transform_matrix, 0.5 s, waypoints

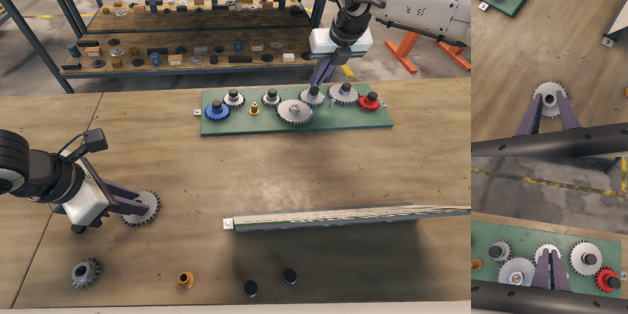R 705 -242 901, 34 1 -94, 5 -100 1, 6. L 355 208 848, 23 -25 -94, -73 -68 0, 31. Base. Camera 143 -1 1303, 59 -1 -81, -1 -100 0
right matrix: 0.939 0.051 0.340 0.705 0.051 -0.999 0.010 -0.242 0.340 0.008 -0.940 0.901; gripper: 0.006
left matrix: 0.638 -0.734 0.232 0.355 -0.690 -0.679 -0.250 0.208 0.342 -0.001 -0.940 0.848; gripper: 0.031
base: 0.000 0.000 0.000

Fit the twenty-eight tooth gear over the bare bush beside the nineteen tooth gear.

right matrix: 0.939 0.050 0.340 0.705 0.050 -0.999 0.010 -0.243 0.340 0.007 -0.940 0.875; gripper: 0.008
left matrix: 0.651 -0.723 0.233 0.368 -0.679 -0.691 -0.246 0.197 0.339 0.002 -0.941 0.894; gripper: 0.000
